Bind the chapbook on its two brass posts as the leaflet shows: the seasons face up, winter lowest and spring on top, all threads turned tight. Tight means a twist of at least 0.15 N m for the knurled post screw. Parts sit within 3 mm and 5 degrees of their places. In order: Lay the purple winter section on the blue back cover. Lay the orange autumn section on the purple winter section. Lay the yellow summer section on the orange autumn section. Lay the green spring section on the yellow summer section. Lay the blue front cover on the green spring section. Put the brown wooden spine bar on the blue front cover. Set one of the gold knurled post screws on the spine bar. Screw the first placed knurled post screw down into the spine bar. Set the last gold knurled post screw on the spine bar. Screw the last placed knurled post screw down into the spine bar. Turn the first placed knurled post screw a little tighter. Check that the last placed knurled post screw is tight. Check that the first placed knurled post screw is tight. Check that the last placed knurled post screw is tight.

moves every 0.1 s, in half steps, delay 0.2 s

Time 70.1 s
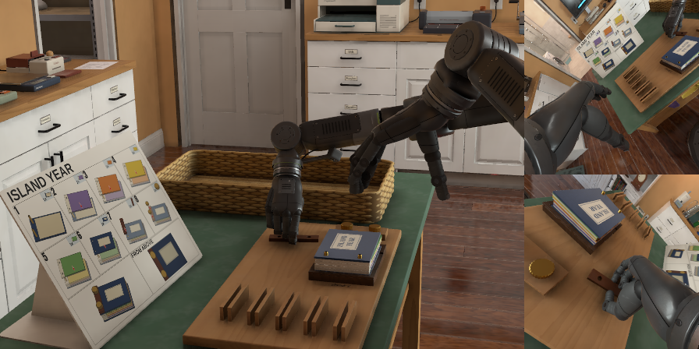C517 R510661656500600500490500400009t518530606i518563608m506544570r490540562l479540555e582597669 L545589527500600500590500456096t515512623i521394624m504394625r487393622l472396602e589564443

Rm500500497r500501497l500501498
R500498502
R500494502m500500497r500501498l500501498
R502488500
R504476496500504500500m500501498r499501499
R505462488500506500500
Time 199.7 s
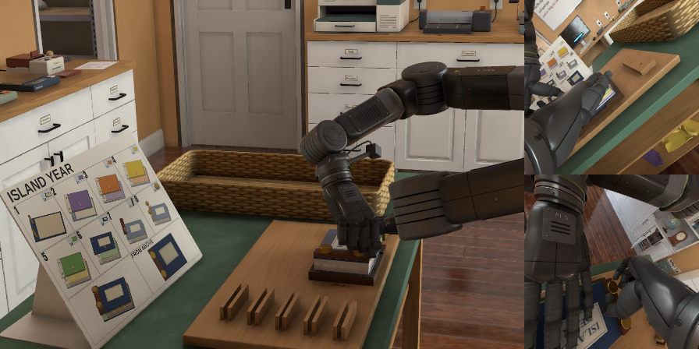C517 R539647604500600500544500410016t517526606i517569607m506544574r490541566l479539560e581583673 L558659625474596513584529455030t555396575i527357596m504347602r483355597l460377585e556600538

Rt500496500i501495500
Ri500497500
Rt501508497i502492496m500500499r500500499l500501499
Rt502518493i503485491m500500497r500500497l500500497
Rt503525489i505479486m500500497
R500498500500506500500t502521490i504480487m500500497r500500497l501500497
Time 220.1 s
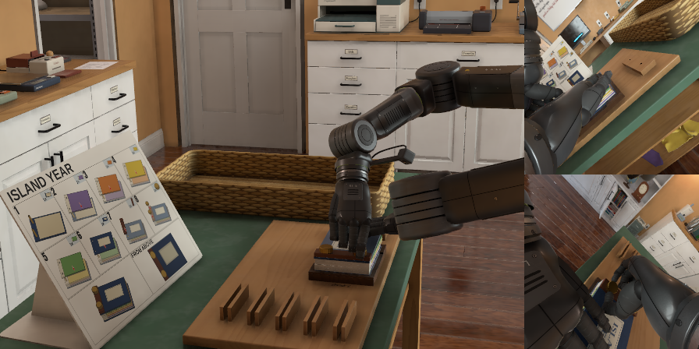C517 R539647603500600499489499401013t517526607i517564609m506543574r490540566l479539560e591584683 L558659625475596513584529455030t555396575i527356597m504347602r482355597l460377585e556600538

R500498500502518500500t502522489i504479486m500500497l501500497
R500498500502548500500t502521490i505478487m500500497r500500497l501501497
R502498500502570500500t502518493i503481490m500500497r500500497
R502500500500576500500t503513495i501485493m500500497l501500498e520488518
R500500500500572500500t506514494i502484492m500500497r500500497l500500498e519522514
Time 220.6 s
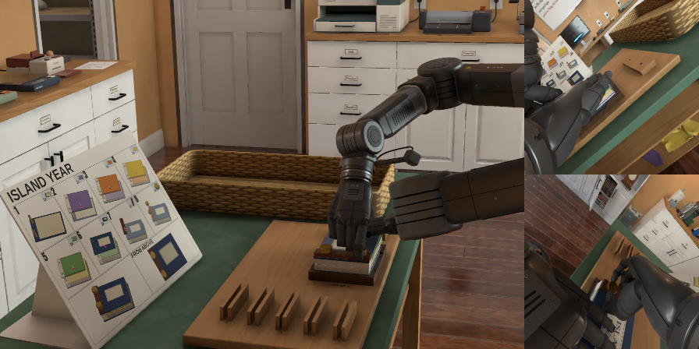C517 R539647604500600501469500405010t515529606i519564608m506543570r490540562l479540556e592583684 L558659625475596513584529455030t555396575i527356597m505347602r482355597l460377585e556600538

R500500500498552500500t508516492i504482490m500500497l500500498
Rt507519490i504480488m500500497r500501497l500500498
R504500498500508500500t508521488i505479486m500500497l500501498
Rt509523487i505477485m500501498r500501498 Lr501500500
Rm500501498r500501499
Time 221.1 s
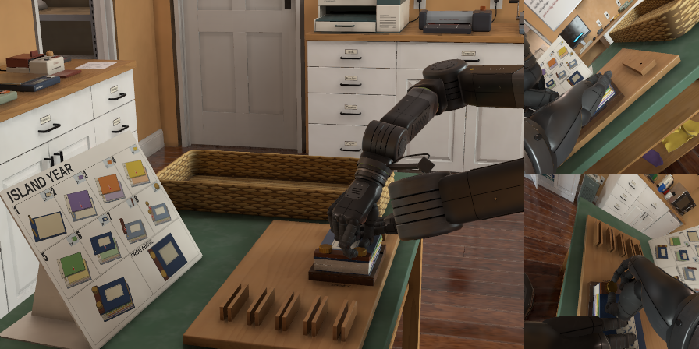C517 R538647604500600500434500425009t512529607i518563608m506543565r490540558l479540553e595584687 L558659625474596513584529455030t555396575i527356597m504347602r482355597l460377585e556600538

Rm500501499r500501499l500501499
R506500498502508500500m500501499r500501499
R506500498502528500500
R506500498500546498500
R504500498500556498500t510523486r499502499
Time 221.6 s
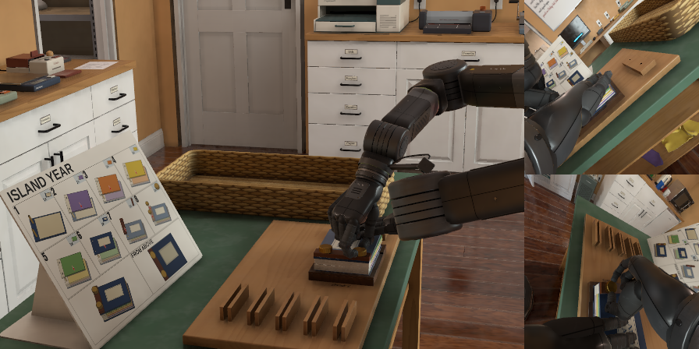C517 R538647604500600500430500428010t512530607i519563608m506545563r490542556l478542551e595584687 L558659625475596513584529455030t555396575i527356597m505347602r483355597l460377585e556600538

R504500496500552500500
hold
R505500494500512500500t512523486
hold
hold
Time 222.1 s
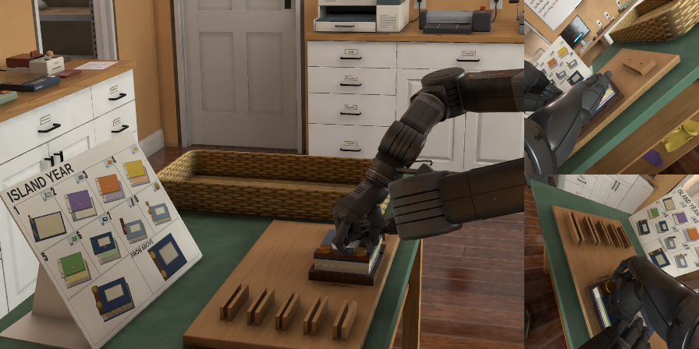C517 R538647604500600499410500456009t510530607i519563608m506545563r490543556l478542551e595588686 L558659625474596513584529455030t555396575i527356597m504347602r483355597l460377585e556600538

R505500492502488500500t511521488i503480487
R505500492502474500500t506509496i501491496
R507500491500452500500t499500500i500499500e505474508
R507502491500434498500t499499500i500501500e500464506
R507500493500424500500t498497500i500502500
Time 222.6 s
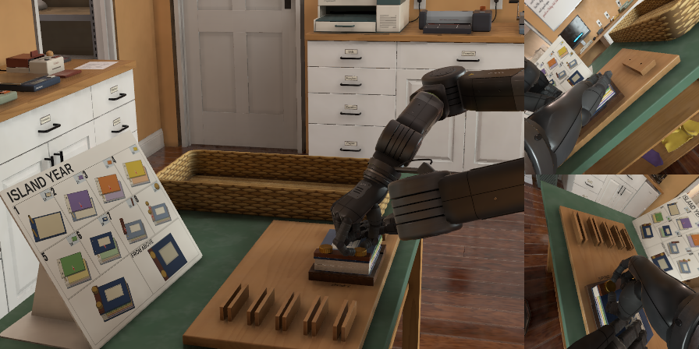C517 R538647605500600500415500447009t512530607i519563608m506545563r489543556l478542551e595587686 L558659625474596513584529455030t555396575i527356597m504347602r483355597l460377585e556600538

R504500496500424500500t499497500
R500498498498426502500t500495500i500504499m500500501
R498498498500420500500t503493500i499507499m500499505r500499502l500500503e482526481
R500498498500410500500t505496499i499505499m500499506r500498506l500499504
R502498498500414500500t506498499m500500506r500498504l501497504
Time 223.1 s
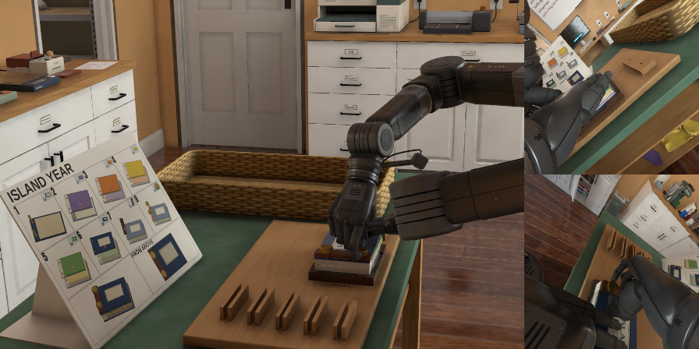C517 R539647604500600500464500407016t510525607i518567608m506545563r489543556l478542551e593582686 L558659625475596513584529455030t555396575i527356597m504347602r483355597l460377585e556600538

R502496498498432500500t505500500m500500506r500498506l501498505
R502496498500456500500t502501500i499499500m500499505r500499505l500500503
R502496498500480500500m500499504l500501503
Rl501500502
Rr500500501
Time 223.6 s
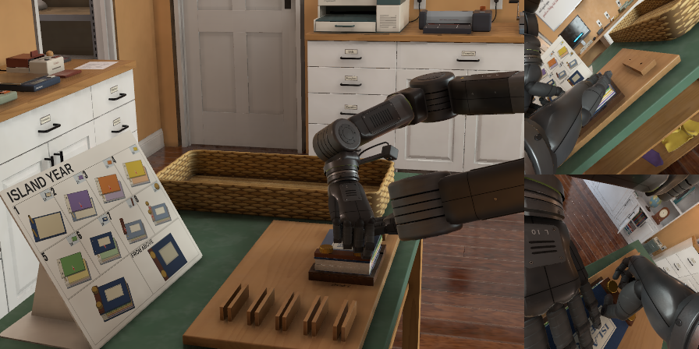C517 R539647604500600500521500402019t517523606i517571608m506543573r490540565l478540558e586589678 L558659625474596513584529455030t555396575i527356597m504347602r483355597l460377585e556600538

hold
Rr500500501
hold
R502500498t500502500i500498500
Rt501505500i501495500
hold
R502498498i501495500
Rt500502500i500495500
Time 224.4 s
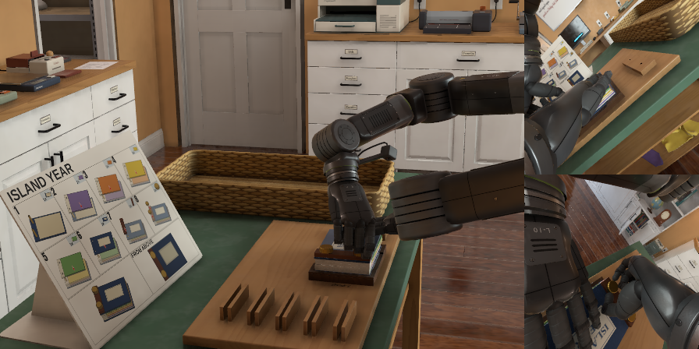C517 R539647604500600500521500402014t517526606i517567608m506543574r490540566l479539560e586589678 L558659625474596513584529455030t555396575i527356597m504347602r483355597l460377585e556600538

Rt500500499i500497499
Rt501508496i502490495m500500498r500500498l500500498
Rt501516492i503484490m500500497r500500497
R502498498500504500500t502519491i504481488m500500497l501500497
R500496498500534500500i504480489m500500497r500500497
R500498498500568500500t501515494i503484492m500500497r500500497l501501498e533480537
R500498498500584502500t502513494i502486493m500500497l500500498
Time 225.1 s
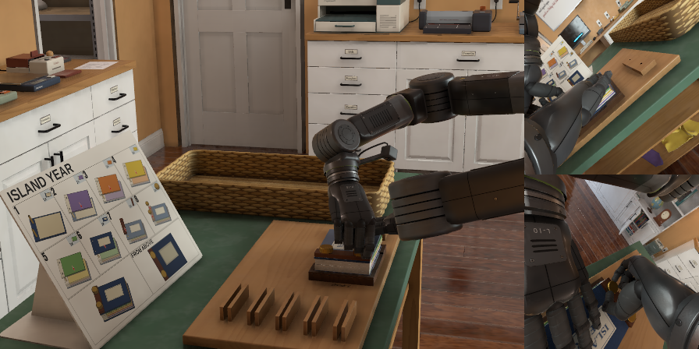C517 R539647603500600500520500402010t517529606i518564608m506543571r490540564l479539557e587589678 L558659625474596513584529455030t555396575i527356597m504347602r483355597l460377585e556600538

R500498500500584502500t505515493i502484491m500500497r500500497l500500498
R500498498500566500500t507518491i504482489m500500497l500500498
R504498498500536500500t508520490i505480488m500500497r500501497l500501498
Rt509522488i505478487m500500497l500501498
R506498496500502500500t509523487i505477486r500501498l500501498 Lm500506507
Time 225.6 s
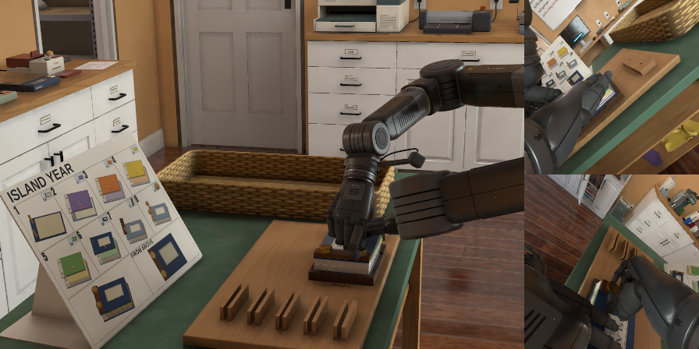C517 R538647604500600500460500408009t513529606i518564608m506543567r490540560l479540554e594583686 L558659625475596513584529455030t555396575i527356597m504347602r483355597l460377585e556600538

Rm500501498r500501498
Rt508518491i504482490m500501499r500501499
R506498498500494500500t503507497i501493497m500500501r500500501 Lm500505506
R504500498500488500500t500499500i500501500l500500501 Lm500505505
R504500498502476500500t500498500
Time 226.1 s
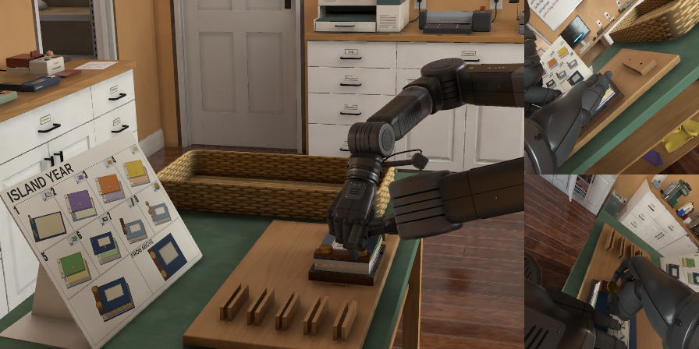C517 R539647604500600500456500410010t512529607i518563608m506544563r490542557l478541552e594583686 L558659625474596513584529455030t555396575i527356597m504347602r483355597l460377585e556600538

R504500498502468500500t500497500i500502500 Lm500506506
R502498498502462500500t500497500i500502499 Lm500506506
R502498498500462500500t500494501i499507499m500500501r500499501l500499501e485506485
R502490498500464500500t503495500i499507499m500499505r500500503l500500502
R500482500500470500500t504497500i499505500m500500506r500500504l501499505
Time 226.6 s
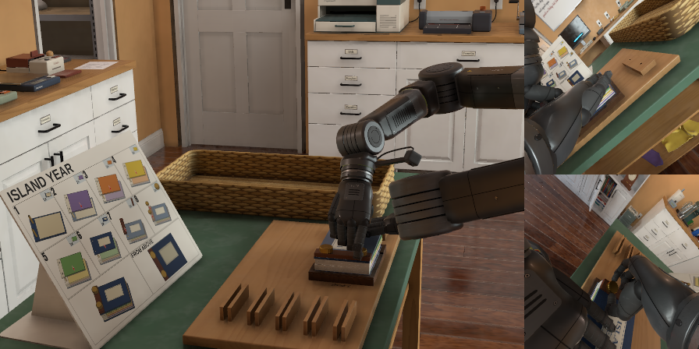C517 R539647604500600500479500402014t512526607i517566608m506544565r490541558l478541552e592585684 L558659625474596513584529455030t555396575i527356597m504347602r483355597l460377585e556600538

R486472503500480500500t504500499i500501500m500500506r500500503l501499504
R468470507500490500500m500501505r500500502l500500503
R445478513r500500502l500500502
R431490516t501500500m500500502r500500502
R441506515r500500502l501499502
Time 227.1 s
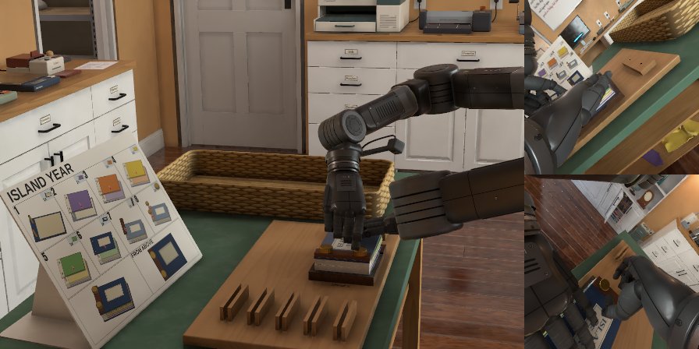C517 R535642605500600500498500400021t516522606i517572608m506544573r490541562l478540557e589585681 L558659625474596513584529455030t555396575i527356597m504347602r483355597l460377585e556600538

R459516509r500500502e480506476
R480522506
R494522500
R502516498
R502508498
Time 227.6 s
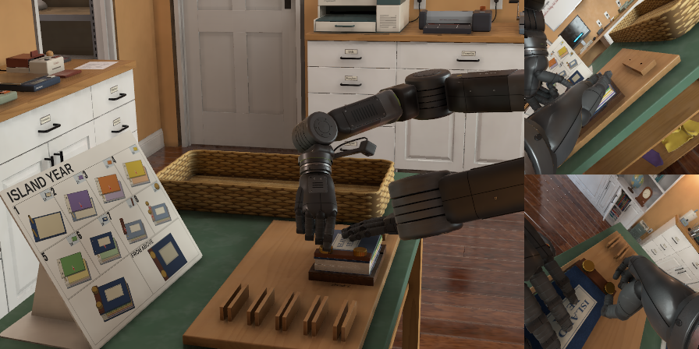C517 R523646608500600500498500400020t517522607i517572608m506543574r490541565l479539560e584587675 L558659625474596513584529455030t555396575i527356597m504347602r483355597l460377585e556600538

hold
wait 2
Rt501505500i501495500
hold
Ri500495500
Ri500495500
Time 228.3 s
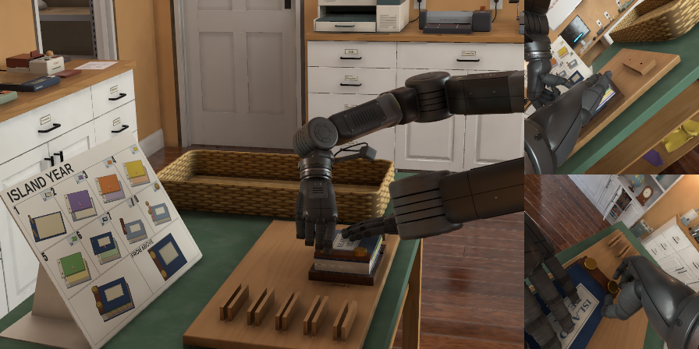C517 R524647608500600500498500400019t517523607i517571608m506543574r490541565l479539560e584588675 L558659625474596513584529455030t555396575i527356597m504347602r483355597l460377585e556600538

Rt500501500i500495500
Rt500502500i501495500
Rt499499499i500499499
Rt501508496i502491495m500500499r500500499l500500499
Rt501517492i503483490m500500497r500500497l500500497
Rt503523489i505478486l501500497
R500498498500520500500m500500497r500500497
